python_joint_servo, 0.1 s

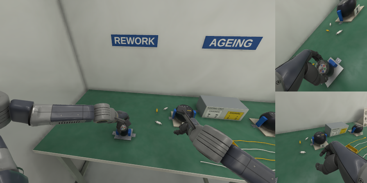R joints 44 63 -76 127 27 -101 110, 473 -124 943, 34 41 -85, 77 -64 0, 15, tips 15 26 124, 15 68 125, 6 43 74, -10 40 66, -21 39 60. L joints 48 100 -110 106 61 -43 60, 515 164 851, 0 1 -100, -97 26 0, 51, tips 15 -14 125, 23 -81 126, 6 -79 125, -10 -43 56, -22 -42 51. Torso joints 493. Base. Camera 122 15 1374, 82 13 -56, 16 -99 0
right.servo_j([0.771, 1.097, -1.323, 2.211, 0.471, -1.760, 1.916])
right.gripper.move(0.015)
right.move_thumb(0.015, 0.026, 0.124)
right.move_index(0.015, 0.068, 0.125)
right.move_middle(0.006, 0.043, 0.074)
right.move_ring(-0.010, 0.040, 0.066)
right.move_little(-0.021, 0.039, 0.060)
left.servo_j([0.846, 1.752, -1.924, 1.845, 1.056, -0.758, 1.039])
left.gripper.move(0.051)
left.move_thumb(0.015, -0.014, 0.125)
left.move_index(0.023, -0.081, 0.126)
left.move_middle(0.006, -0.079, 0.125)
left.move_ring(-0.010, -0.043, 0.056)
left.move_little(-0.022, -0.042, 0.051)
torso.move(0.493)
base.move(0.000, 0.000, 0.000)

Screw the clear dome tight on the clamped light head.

right.servo_j([0.770, 1.098, -1.322, 2.213, 0.471, -1.763, 1.917])
right.gripper.move(0.014)
right.move_thumb(0.016, 0.025, 0.124)
right.move_index(0.016, 0.068, 0.125)
right.move_middle(0.006, 0.043, 0.075)
left.servo_j([0.895, 1.758, -1.936, 1.779, 1.369, -0.580, 0.508])
left.gripper.move(0.037)
left.move_thumb(0.018, -0.049, 0.115)
left.move_index(0.022, -0.062, 0.122)
left.move_middle(0.006, -0.062, 0.121)
